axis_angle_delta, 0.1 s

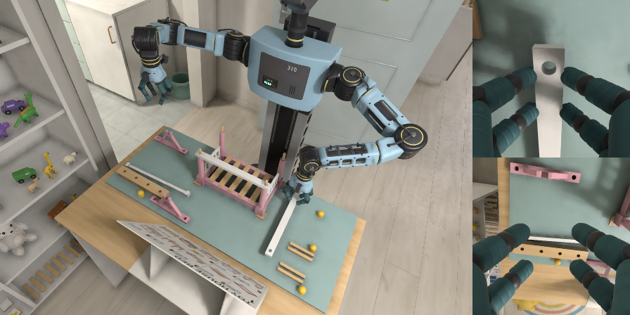R 423 -354 319, 0 0 -100, -15 99 0, 34, tips 19 -25 131, 19 25 131, -19 25 131, -19 -25 131. L 364 230 55, 0 0 -100, -3 100 0, 17, tips 18 15 129, 19 -19 131, -19 -18 130, -19 15 130. Base. Camera 1044 308 961, -60 -31 -74, -50 86 5

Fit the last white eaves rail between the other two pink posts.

right position: 0.0 0.0 0.0; gripper: 3.4; thumb: 0.0 0.0 0.1; index: 0.0 0.0 0.0; middle: 0.0 0.0 0.1; ring: 0.0 0.0 0.1
left position: -0.1 -0.4 7.3; rotation: 0.00 0.02 -1.00 3.3; gripper: 0.3; thumb: 0.0 -2.3 -1.2; index: 0.0 3.7 -2.2; middle: 0.0 3.4 -2.1; ring: 0.0 -3.3 -2.0
base: 0.0 0.0 0.0
